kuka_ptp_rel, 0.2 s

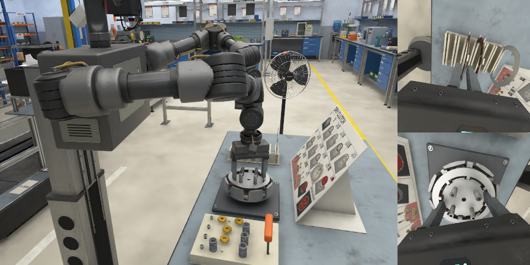R joints 97 -3 -112 83 -69 10 70, 516 -2 91, -1 0 -100, -96 -28 1, 89. L joints 111 42 -121 106 -70 10 56, 511 330 154, 0 0 -100, 100 -9 0, 14. Torso joints 817. Base. Camera 493 -869 575, -15 92 -36, 99 15 -2

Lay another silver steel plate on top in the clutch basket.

R: PTP_REL {A1 -0.08, A2 -0.04, A3 -0.04, A4 -0.12, A5 -0.03, A6 0.10, A7 -0.11}
R: GRIP(79.0)
L: PTP_REL {A1 -0.18, A2 -0.10, A3 -0.07, A4 -0.47, A5 0.05, A6 0.14, A7 -0.36}
L: GRIP(0.4)
